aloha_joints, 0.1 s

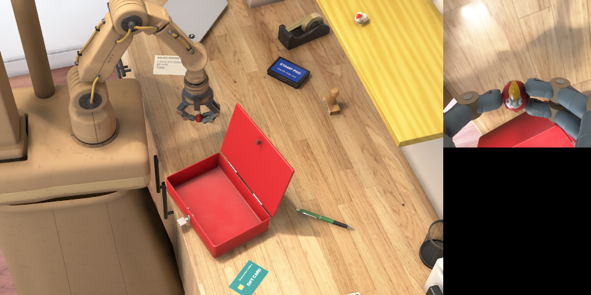R joints -6 21 126 -10 35 8, 322 27 85, 6 0 -100, 99 -16 6, 16, tips 0 -18 108, 10 12 109, -10 13 109. Torso joints 540. Camera 164 -1184 1518, 11 61 -78, 99 -15 2
[-0.107, 0.370, 2.196, -0.173, 0.603, 0.131, 0.15, 0.000, -0.018, 0.108, 0.010, 0.012, 0.109, -0.010, 0.013, 0.109, 0.540]

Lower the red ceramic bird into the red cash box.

[0.090, 0.329, 2.269, -0.189, 0.558, -0.170, 0.01, 0.000, -0.015, 0.107, 0.010, 0.010, 0.108, -0.010, 0.010, 0.108, 0.540]
